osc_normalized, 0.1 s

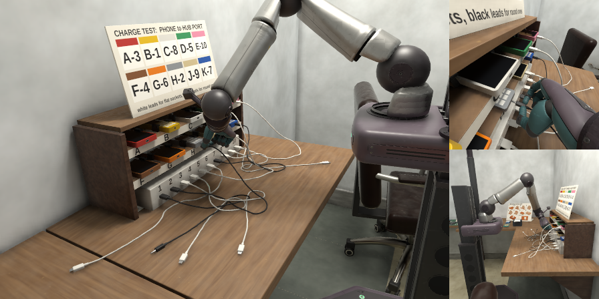R 571 71 103, 48 -5 -87, -12 -99 -1, 0, tips 19 36 106, 19 55 108, 7 45 63, -10 43 56, -22 42 50. Base. Camera 111 922 479, 40 -84 -37, -91 -41 -5

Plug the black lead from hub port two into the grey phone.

[0.000, 0.000, 0.000, 0.000, 0.000, 0.000, 1.00, 0.000, 0.000, 0.000, 0.000, 0.000, 0.000, 0.000, 0.000, 0.000, 0.000, 0.000, 0.000, 0.000, 0.000, 0.000, 0.000, 0.000, 0.000]
